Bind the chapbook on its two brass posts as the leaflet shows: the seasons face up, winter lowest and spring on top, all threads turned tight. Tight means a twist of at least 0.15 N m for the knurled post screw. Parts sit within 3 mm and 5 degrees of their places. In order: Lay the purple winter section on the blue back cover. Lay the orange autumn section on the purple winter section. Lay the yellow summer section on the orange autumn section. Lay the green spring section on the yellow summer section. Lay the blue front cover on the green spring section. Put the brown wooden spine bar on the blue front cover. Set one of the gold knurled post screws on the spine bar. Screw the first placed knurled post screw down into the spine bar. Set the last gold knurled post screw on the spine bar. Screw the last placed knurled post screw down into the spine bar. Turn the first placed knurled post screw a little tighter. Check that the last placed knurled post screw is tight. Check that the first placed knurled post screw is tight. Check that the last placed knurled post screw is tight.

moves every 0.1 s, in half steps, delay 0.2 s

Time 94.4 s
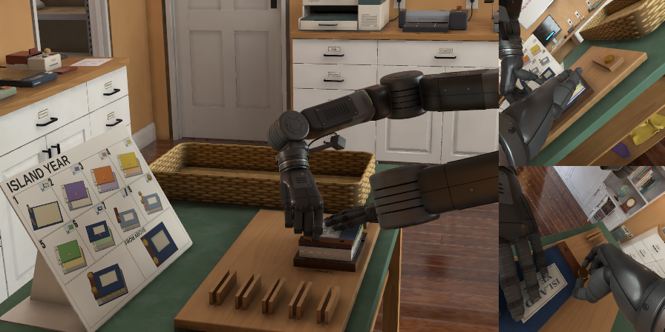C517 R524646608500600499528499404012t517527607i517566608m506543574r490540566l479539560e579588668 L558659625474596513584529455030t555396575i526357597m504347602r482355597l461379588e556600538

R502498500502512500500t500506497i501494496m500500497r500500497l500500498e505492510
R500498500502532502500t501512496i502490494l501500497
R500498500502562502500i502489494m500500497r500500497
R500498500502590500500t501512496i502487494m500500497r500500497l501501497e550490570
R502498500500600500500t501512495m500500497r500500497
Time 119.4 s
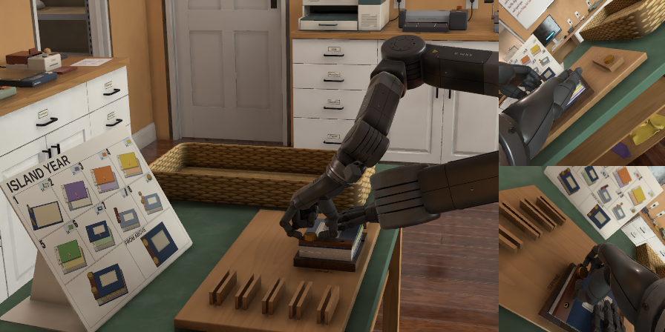C517 R524647608501600501400501507018t517524607i517570608m507543571r490541560l478540555e580570671 L558659625474596513584529455029t555396575i526357597m504347602r482355597l460379588e556600538

R500496498498424500500 Lm501509509
R498496498498432500500m500500501r500500502l500500501
R498496500498440500500l500501501 Lm501505505
R496496498500446502500r500501501e500510502 Lm500505505
R498496498500448502500r500501501l500501501e505548514
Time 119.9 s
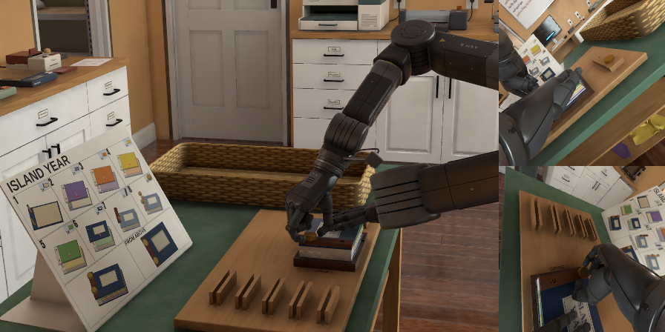C517 R524647608501600500421501439019t517524607i517570608m507544574r490539565l479538558e586564678 L558659625474596514584529455029t555396575i526357597m504347603r482355597l460379588e556600538

R502498498500448500500e507574517
R502498500500438500500e505590510
R502498498500424500500e495598492
R502498498500412500500t500503500i500497500e482586471
R502500496500400500500t501505500i501495500
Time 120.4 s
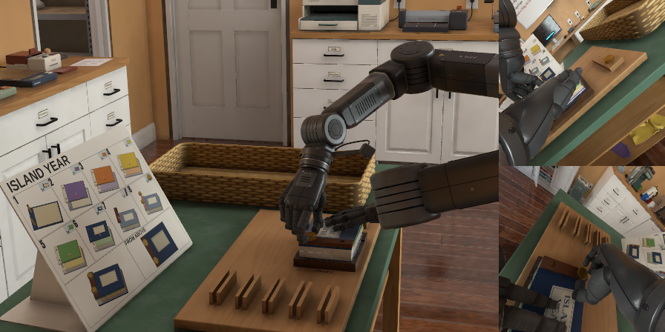C517 R524647608500600501466501406019t517524607i517570608m507544574r490540566l479539559e587580679 L558659625474596513584529455030t555396575i526357597m504347602r482355597l460379588e556600538

R502498496500394500500i501495500
R502498496500412500500i501495500
R502498498500442500500i500495500
R502498498502472502500t499498500i500499500
R502498500502496502500t499503498i500496498m500500499r500500499l500500499 Lm500506506
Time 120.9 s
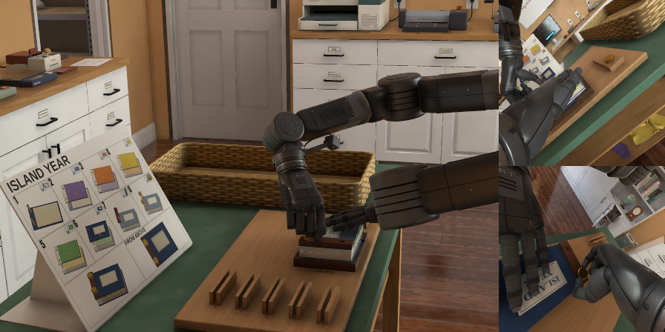C517 R524647608500600499539499408012t518528607i518564608m507544574r490540566l479539559e577589665 L558659625475596513584529455030t555396575i526357597m505346602r482355597l460379588e556600538

R500498500502518500500t500508496i502492495m500500497r500500497l501500497e507492513
R500498500502540500500t501512495i502489494
R500498500502570500500m500500497r500500497
R500498500500596502500t502512495i502487494m500500497r500500497l501500498e550484572
R500498500498598502500m500500497l500500498
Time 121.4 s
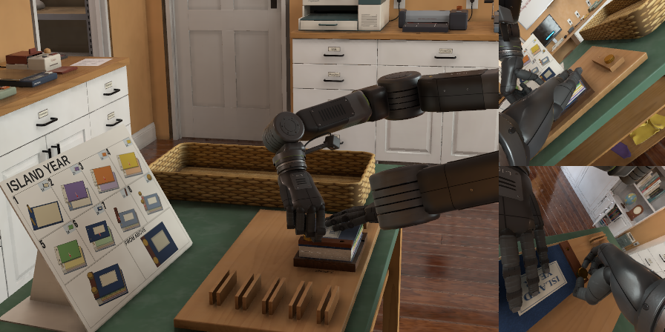C517 R524647608500600500525500403011t517528606i518564608m507544571r490540563l479539557e578588667 L558659625475596513584529455029t555396575i526357597m505347602r482355597l460379588e556600538

R502498500498592500500m500500497r500500497l500500498e536456549
R502498500500582500500m500500497r500500497l500500498 Lm500506506
R502498500500576500500
R502498498500570500500m500500497r500501497l500501498e509472511 Lm500506507
R502498500500568500500e507494507 Lm500507507
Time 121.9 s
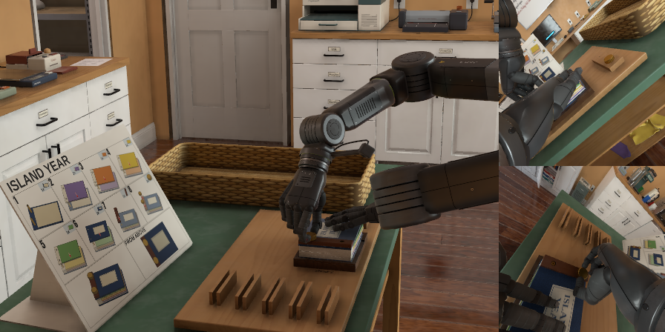C517 R524647608500600500450500413010t517529607i518564608m507544567r490540559l479539554e588580681 L558659625475596513584529455030t555396575i526357597m505347602r482355597l460379588e556600538

R504498500500572500500 Lm499506507
R502498500500576500500m500501498r499501499l500501499
R502498498502582500500
R502498498502594500500
R502498500502606502500r500502499l500501499
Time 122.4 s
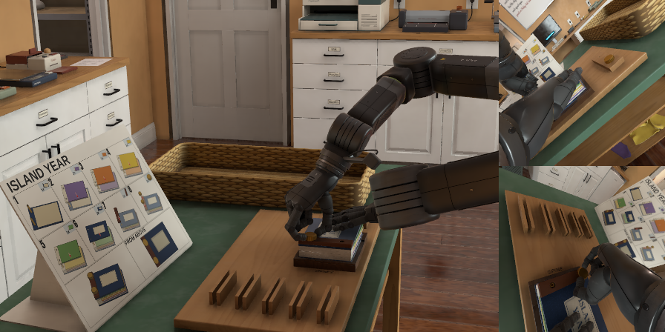C517 R524647608501600500409500458011t517529607i518564608m507545563r490541557l478541551e589578682 L558659625474596513584529455030t555396575i526357597m505347602r482355597l460379588e556600538

R502498500502614502500e451524436
R502498500502616500500
R504498498502616500500e447522412
R504498498502616498500e450522408
R504500498502616498500e452494406
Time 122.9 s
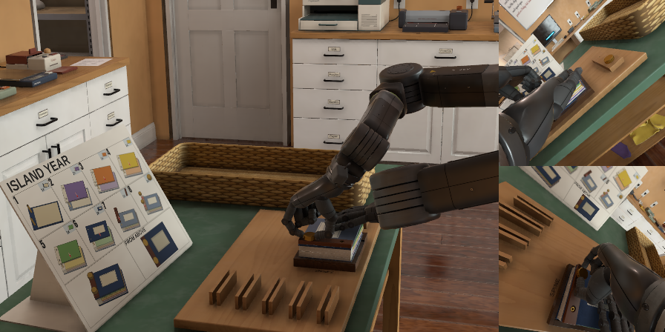C517 R524647608500600499412500547011t516529607i518564608m507545563r490543556l478542550e580585670 L558659625474596513584529455030t555396575i526357597m504347602r482355597l460379588e556600538

R506500498502612498500e456466407
R506498498502590498500e468458424
R506498498502560498500e482472451 Lm500506506
R506498498500532500500
hold
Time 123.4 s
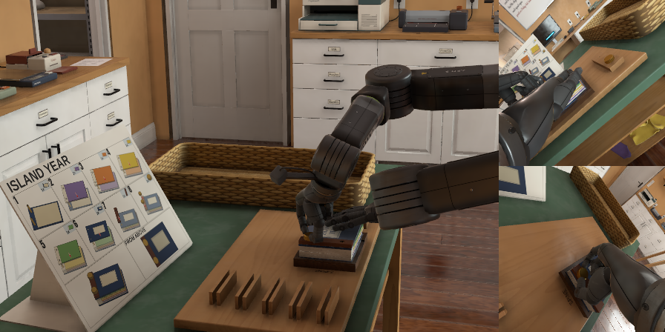C517 R524647608500600500484500599011t515529607i518564608m507545563r490543556l478542550e568581647 L558659625474596514584529455029t555396575i526357597m505347602r482355597l460379588e556600538

hold
Rt505512495
R502498498
R502498498500496498500t502507498i501492497
R502498498500486500500t500501500i500499500
R502498498500460500500t500499500i500501500
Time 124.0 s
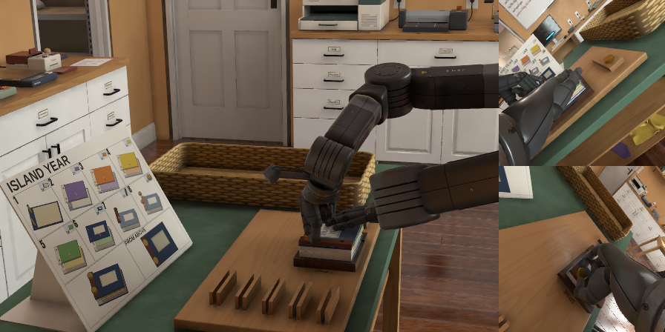C517 R524647608500600500488500599011t516529607i518564608m507545563r490543556l478542550e568580647 L558659625474596513584529455029t555396575i526357597m504347602r482355597l460379588e556600538

R500498498500424500500t500498500i500502500e514472545
R500498500500396500500t499497500i500502499
R500498500500384500500t499497500i500502500e533462580
R502498500500386500500t500496500i500505500m500499504r500499502l500499501
R500498500500384500500i499504500m500498507r500498506l501498505e549476588
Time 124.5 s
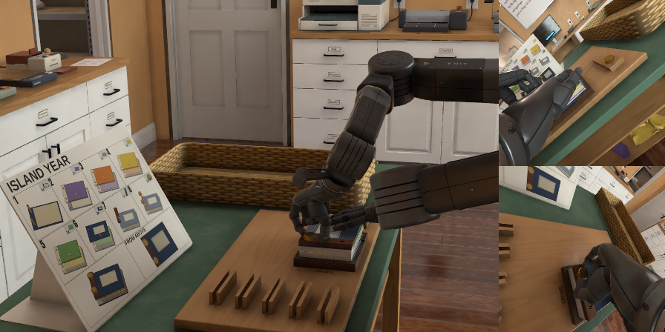C517 R524647608500600500437500578014t515526607i517567608m507545563r490543556l478542550e570576655 L558659625475596513584529455029t555396575i526357597m505347602r482355597l460379588e556600538

R500498500498382500500t501498499m500498508r500499504l500498504 Lm499506506
R500498498498384500500m500500506r500497504l501499506e554478574
R500498498498392502500t501500500m500501504r500498504
R500498498498410502500m500501503l501499504e529466530
R502498498498426500500l500500502
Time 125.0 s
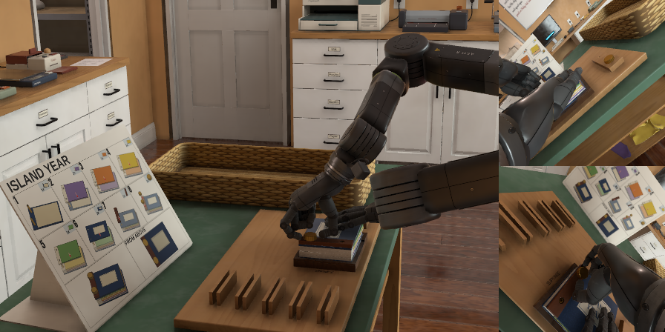C517 R524647608501600501401501488019t516523606i517571608m507543572r490540561l478540556e582570674 L558659625474596513584529455029t555396575i526357597m504347602r482355597l460379588e556600538

R500496498498434500500r500500502 Lm500506507
R498496500500442500500l500500501
R496496500500446502500e500500500 Lm500506507
R498498498500450500500r500501501e505540514
R500500498500450500500e508572519 Lm500506506
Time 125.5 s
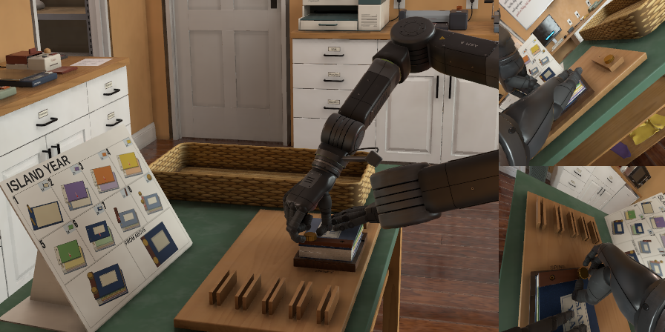C517 R524647608500600501426501433019t516523607i517571608m507544574r490539565l478539559e586562677 L558659625475596513584529455030t555396575i526357597m504347602r482355597l460379588e557600538

R502498498500444500500e507586515
R502496498500430500500e500596500
R504500498500418500500e486588479
R502500498500404500500
R502500498500392500500
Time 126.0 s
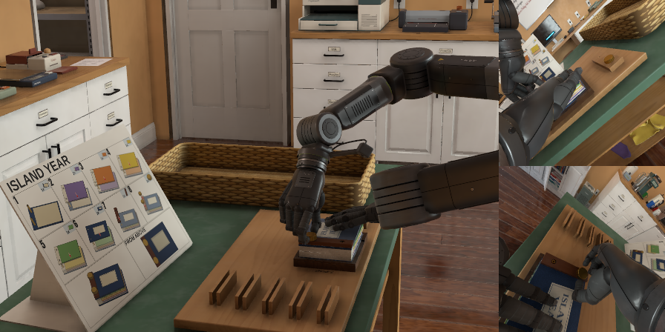C517 R524647608500600500468500405019t516523607i517571608m507544574r490540566l479539560e587578680 L558659625474596513584529455030t555396575i526357597m504347602r482355597l460379588e556600538

R502498496498404500500
R502498496500430500500
R502498498502460500500
R502496500502482500500
hold
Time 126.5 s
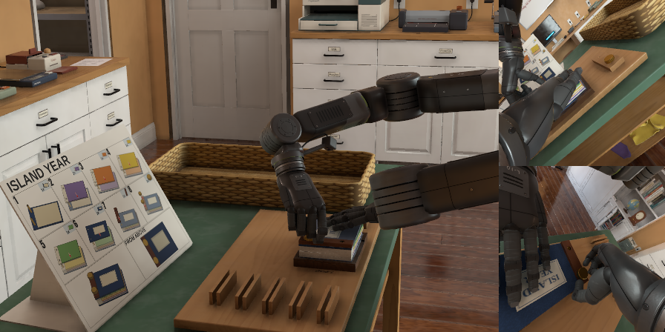C517 R524647608500600499540499408019t516523607i517571608m507544574r490540566l479539560e577588666 L558659625474596513584529455029t555396575i526357597m505347602r482355597l460379588e556600538

hold
hold
Rt501503500i501496500
Rt501505500i501495500 Lm500505506
Ri501495500
Ri500495500
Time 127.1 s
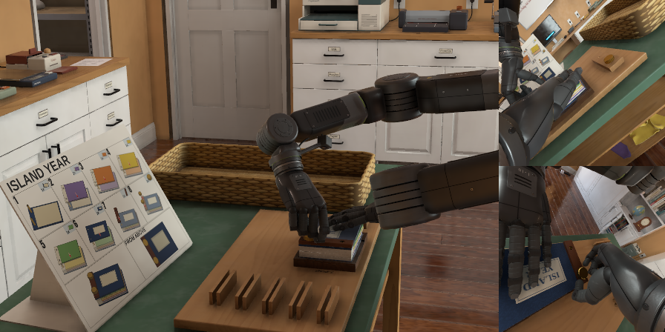C517 R524647608500600500544500410019t517524607i517570608m507544574r490540566l479539560e576588664 L558659625474596513584529455029t555396575i526357597m504347602r482355597l460379588e556600538

Ri500495500
Rt500497499i500499499 Lm500505505
Rt501507496i502491495m500500499r500500498l500500498
Rt501517492i503484490m500500497r500500497l501500497
R500498498500508500500t502523490i504479487e505494508 Lm500505506l500501500
R500498498500538502500t502519491i504481488m500500497r500500497l501501497e519492535
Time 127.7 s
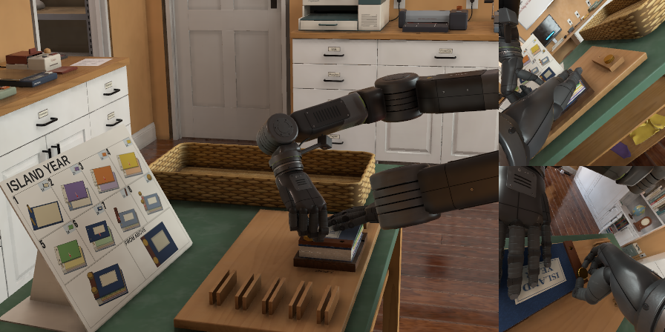C517 R524647608500600500544500410011t518528605i518563607m507544573r490540565l478539559e576588664 L558659625475596513584529455030t555396575i526357597m504346602r482355597l460379588e556600538

R500500498500570502500t502517493i504482491m500500497r500500497 Lm500506506l500498497
R500500500500588500500t502515493i502484491m500500497l500500498
R500500498498584500500t505517492i503481490m500500497r500500497l500500498e541484559
R502500498498554500500t507520490i505480488m500500497l500500498 Ll499497496
Rt508522488i504478486m500500497r500501497l500501498
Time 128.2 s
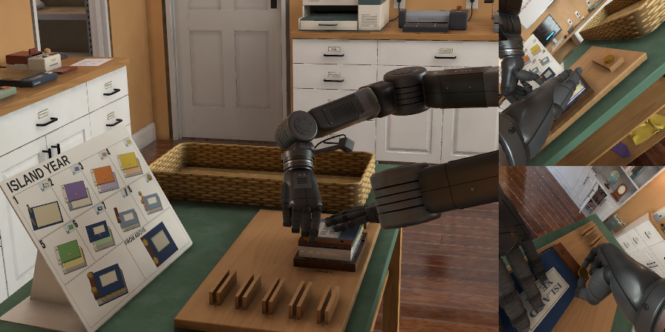C517 R523647608500600500499500400010t513529606i518564608m507544568r490540561l479540555e582587673 L558659625474596513584529455030t555396575i526357597m504347602r482355597l461380589e556600538

R504500498t509523487i503477485m500500497l500501498
Rm500500497r500501498 Lm501505506
Rm500501498l500501498
R504500498502514500500
R504500498502536500500m500501499r499501499
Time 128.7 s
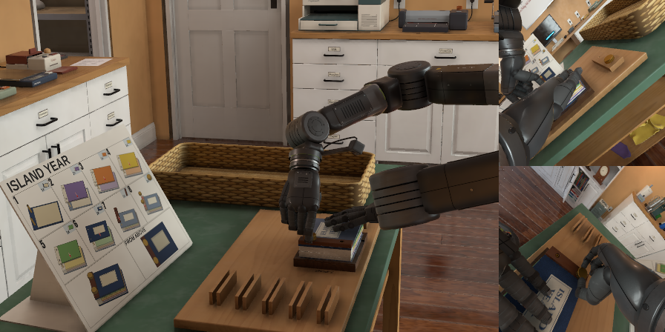C517 R523647608499600499483499401010t513529607i518563608m507544564r490541557l478541552e585584678 L558659625474596513584529455030t555396575i526357597m504346602r482355597l461380589e556600538

R504502498502552500500
R502502500500558500500 Lm500506506
R502500498500544500500e509472511 L502502498
R502500498500524500500
Rt511523487r500501499
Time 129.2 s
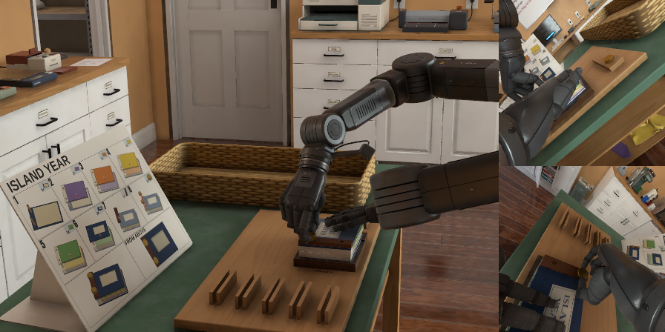C517 R523647608499600500451500413010t512530607i519564608m507545562r490542556l478542551e588581681 L558659625474596513584529455030t555396575i526357597m505347602r482355597l461380589e556600538

hold
hold
R502502498500496500500t509517492i502483490
R502500498500490500500t503505498i500494498
R502500498500480500500t500499500i500501500
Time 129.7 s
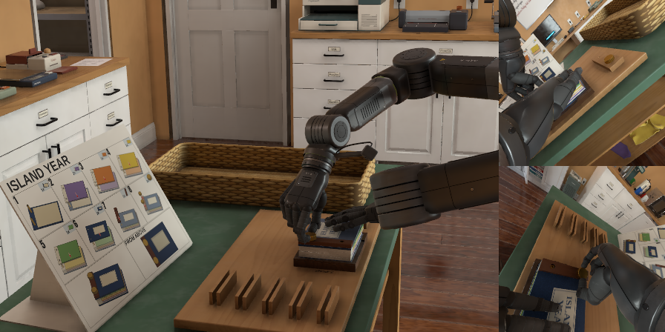C517 R523647608499600500447500415010t511530607i519564608m507545562r490543556l478542551e589579682 L558659625474596513584529455029t555396575i526357597m504347602r482355597l461380589e556600538

R502500498502472500500t500498500 Lm500505506
R502502498502466500500t499497500i500502500
R502500498500464500500t499497500i500502500
R502494498500466500500t500494500i499507499m500499502r500499502l500499501 Lm500505505
R500486500500470500500t503495500m500499507r500497503l500498505
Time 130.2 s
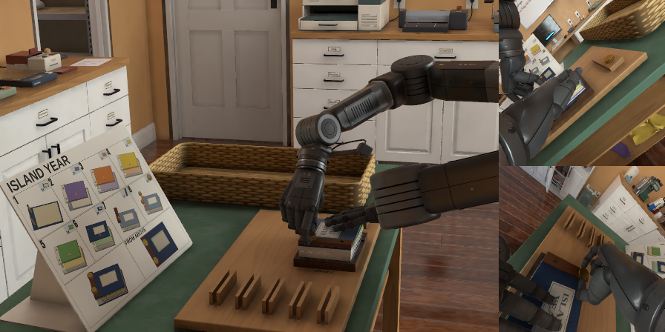C517 R524647608500600500467500406014t511527607i518565609m507545562r490543556l478542551e587582680 L558659625475596513584529455030t555396575i526357597m504346602r482355597l461380589e556600538

R500470502500480500500t505497500m500498507r500498506l500499504e491488493
R503456510500494500500t505500500i499501500m500499507r500499504l501498504
R509450533502518500500m500500505l501499504 Lm500506506
R519454561500538500500r500500502l501499504
R531468590500552500500m499500502r500500502l500501503
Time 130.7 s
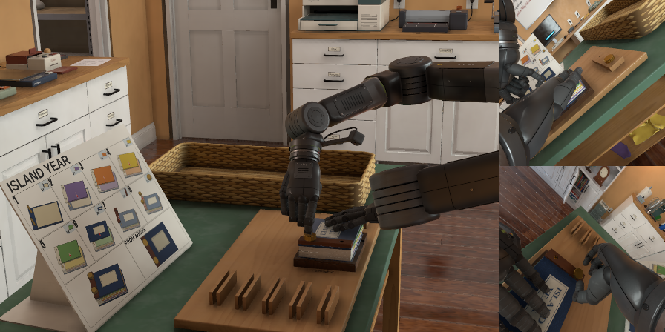C517 R524641610500600500482500402021t515522607i517572608m507543571r490540561l478539555e586582678 L558659625475596513584529455030t555396575i526357597m505346602r482355597l461380589e556600538

R545484607500556500500r500500502l500500502e603474580
R556496614500554500500t501500500m500500501r500500502e615478575 Lm500506507
R561500611500548500500r500500502
R565510605500542498500r500500502
R566518597500536498500 Lm500506506
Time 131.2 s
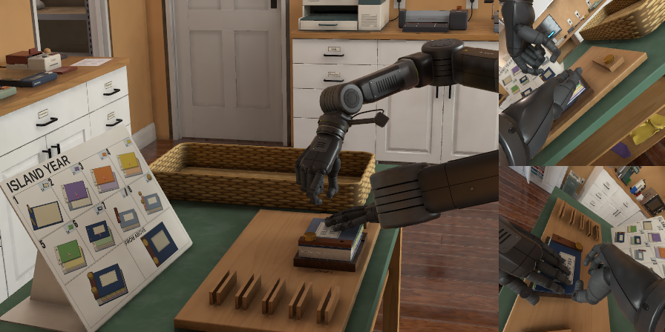C517 R534636634499600500442499418020t516523607i517572608m506543574r490540564l478539559e607575695 L558659625475596513584529455030t555396575i526357597m504347602r482355597l461380589e556600538

R565530585502528498500
R562540571502520500500
R548548550502512500500
R533550531500506500500
R513540513
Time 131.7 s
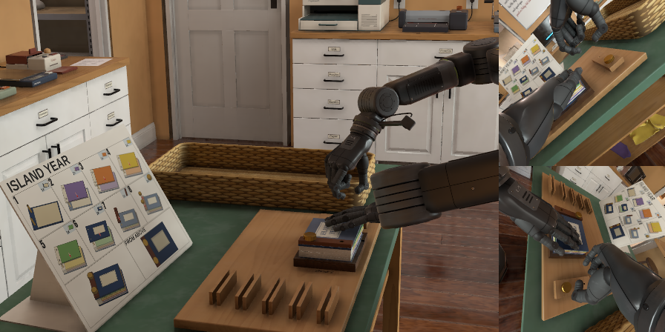C517 R550643656500600500423500436020t517523607i517572608m506544574r490540566l478539560e633576704 L558659625475596513584529455030t555396575i526357597m504347602r482355597l461380589e556600538

R504528504
R500512498
hold
hold
hold
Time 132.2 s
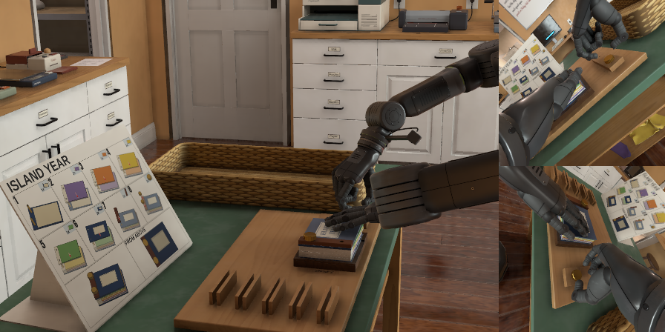C517 R553651659500600500422500437020t517523607i517572608m506544574r490540566l478539560e638578705 L558659625475596513584529455030t555396575i526357597m504347602r482355597l461380589e556600538

hold
Lm501505506
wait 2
R498500498
R498502498
R500506498 Lm500505506
R500510498
R500514498 Lm500504505
R500518498 Lm500506506
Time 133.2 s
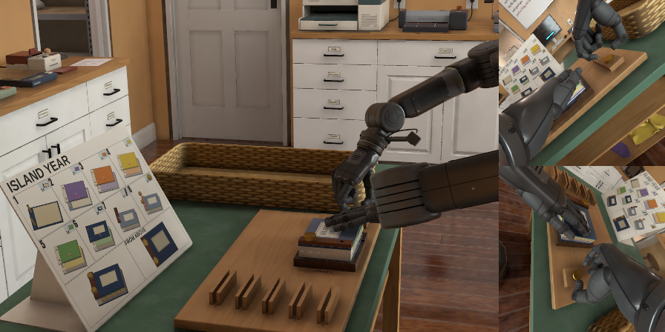C517 R553652659500600500422500437020t517523607i517572608m506544574r490540566l478539560e637578705 L558659625475596513585529455030t555396575i526357597m505346602r482355597l461380588e556600538

R500518498 Lm500505505
R500516498t500503500i500497500
Rt500505500i500495500
R502504498i500495500 Lm500506506
Ri501495500
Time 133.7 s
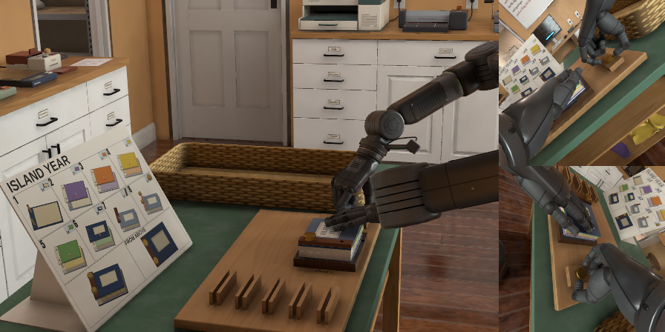C517 R552656659500600500422500437018t517524607i517570608m506544574r490540566l478539560e636579705 L558659625475596513584529455030t555396575i526357597m504346602r482355597l460380588e556600538

Ri501495500
Rt501502500i501495500
Rt500499499i500498499
R500496498t501505498i501495497m500500498r500500498l501501498
R500494498t501510496i502491495m500500497r500500497
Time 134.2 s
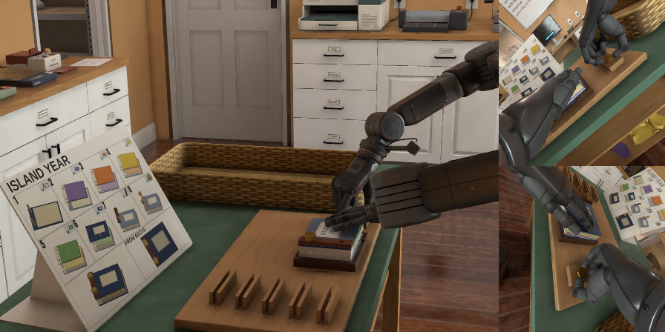C517 R553657659500600500422500437012t517527607i518564608m506544574r490540566l478539560e636580705 L558659625475596513584529455030t555396575i526357597m504347602r482355597l460380588e556600538

R500486498t501512496i502490495m500500497l501501497
R500478498t501512495i502487494m500500497r500500497
R492466497500496500500t501512495m500500497r500500497l500500498
R483452493500492500500m500500497l500500498
R471438490502484498500m500500497r500500497l500500498e476482498
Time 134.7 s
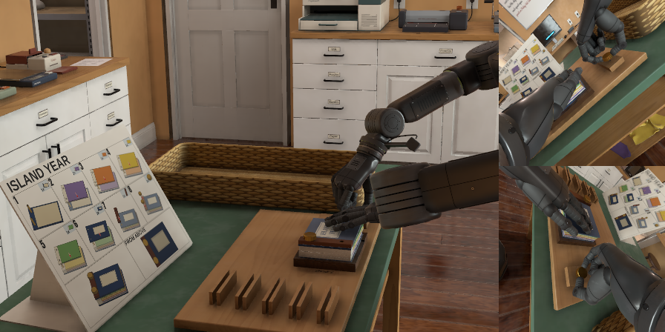C517 R552654659500600500422500437010t518529606i518563608m507544570r490540562l479540556e636579705 L558659625475596513584529455030t555396575i526357597m504347602r482355597l460380588e556600538

R460428483502478500500
R453434466500466500500m500500497r500501497l500501498
R453450444500456500500
R451470420500442500500m500500497l500501498
R448482402500432500500
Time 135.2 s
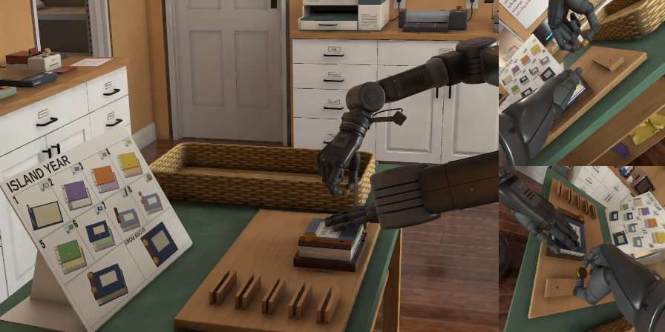C517 R544639654500600500436500423010t518529607i518563608m507544566r490541558l478540553e629576704 L558659625475596513584529455030t555396575i526357597m504347602r482355597l460380588e556600538

R447490390500428500500m500501498r500501499l500501498
R451490392500430500500e377506426
R467494396500432500500e393504423 Lm500506507
R486498403500438500500r499501499e414506427
R513506411500446502500e439510443
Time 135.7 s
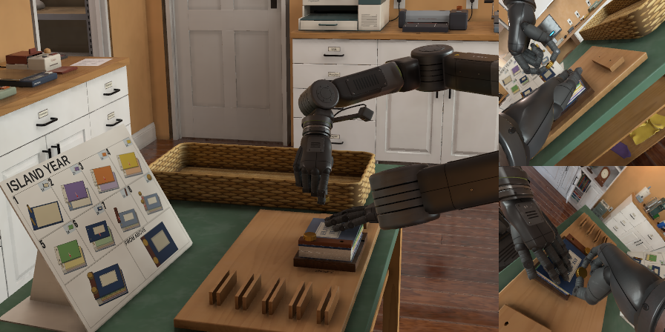C517 R530636630500600500490500401010t518529607i518564608m507545563r490542557l478542551e600577691 L558659625475596513584529455030t555396575i526357597m505347602r482355597l460380588e556600538

R531512417500452502500
R544514424500456500500 Lm500506506
R541516432500464500500
R532520449500472500500
R519524468500484500500
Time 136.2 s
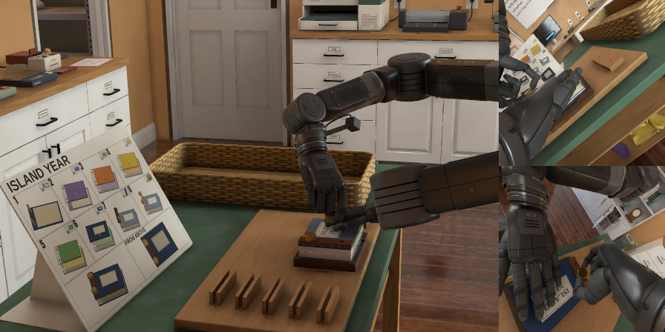C517 R535638609500600500534500406010t518529607i518564608m507545563r490542556l478542551e584580677 L558659625474596513584529455030t555396575i526357597m505347602r482355597l460379588e556600538

R509520485
R504514496500498500500
Lm499506506
hold
hold
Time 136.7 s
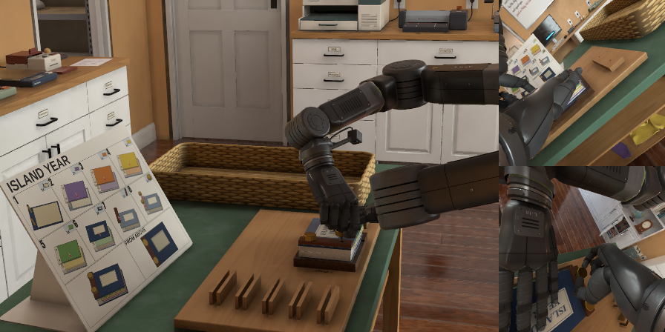C517 R538644603500600500544500410010t518529607i518564608m507545563r490542556l478542551e581583673 L558659625474596513584529455030t555396575i526357597m505347602r482355597l460379588e556600538

R502498496
R502500496
hold
R502502498 Lm500506507
R502504498
R502508498e500496500
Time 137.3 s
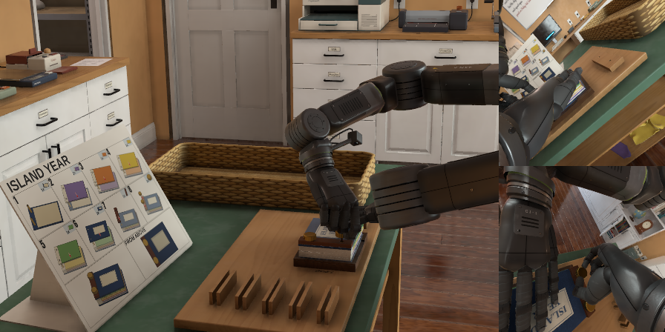C517 R538644603500600500544500410010t518529607i518564608m507545563r490542556l478542551e581583673 L558659625475596513584529455029t555396575i526357597m504347602r482355597l460379588e556600538

R502508498e500496500
R500506498
Lm500506506
hold
R502498498
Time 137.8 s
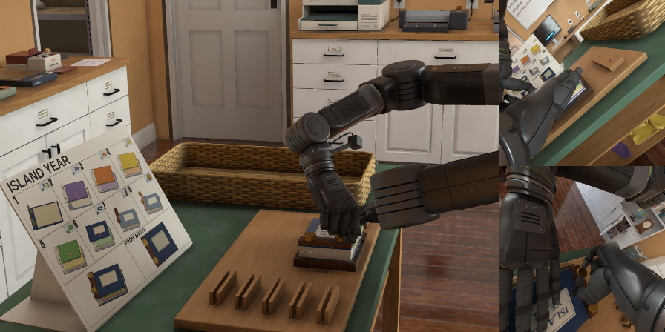C517 R538646603500600500544500410010t518529607i518563608m507545563r490542556l478542551e581583673 L558659625474596513584529455030t555396575i526357597m504347602r482355597l460379588e556600538

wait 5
R504498498
hold
hold
R502498498500502500500
R502498498500506500500
R502498500500520500500
R502498500500540500500
R502500500502570500500 Lm500505506
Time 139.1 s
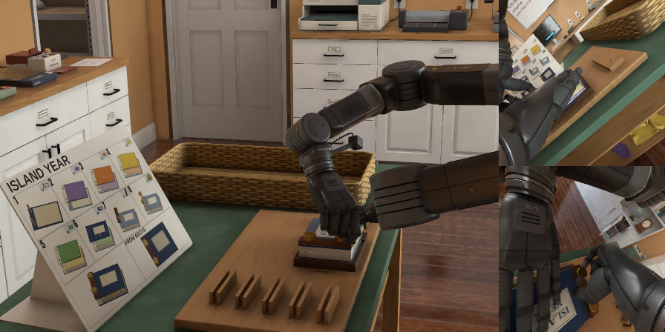C517 R539646603500600500542500409010t517529607i518563608m507545563r490542556l478542551e581583673 L558659625474596513584529455029t555396575i526357597m504347602r482355597l460379588e556600538

R502500500502594500500e544468553
R502498500500594502500e538452543
R502500502500578502500 Lm500505505
R502500500500570500500e515452515 Lm500504505
R502500500500566500500 Lm500505505
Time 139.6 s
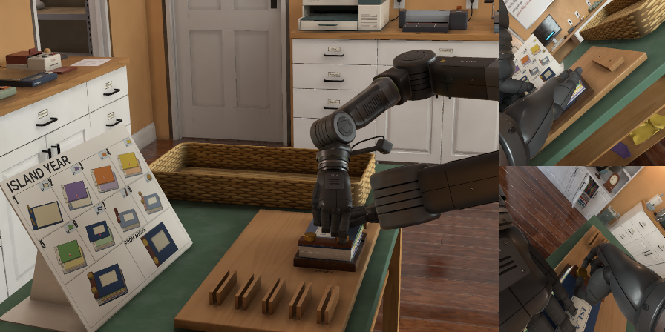C517 R538646604500600501484501401010t517529607i518563608m507545563r490542556l478542551e589578682 L558659625474596513584529455030t555396575i526357597m504346602r482355597l460379588e556600538

R502500500500562500500e504458502 Lm500505505
R504500500500560500500 Lm500507507
R504500500500558500500 Lm500506506
R504500500502568500500
R504500500502580500500
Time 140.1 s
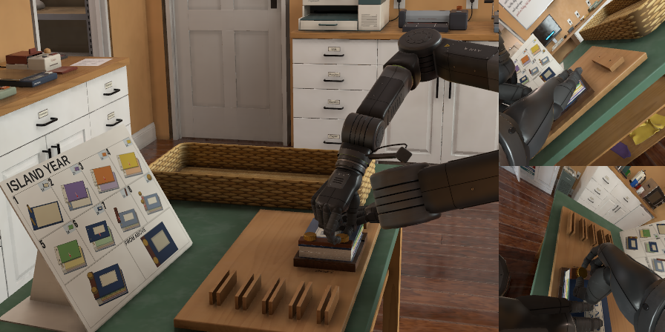C517 R539646604501600500434500425010t517529607i518564608m507545563r490542556l478542551e592569684 L558659625475596513584529455030t555396575i526357597m504347602r482355597l460379588e556600538

R502500500502594502500e472534474
R502498500502604502500
R502498498502610500500e443528437
R502498498502614500500
R504498498502616500500e441532415
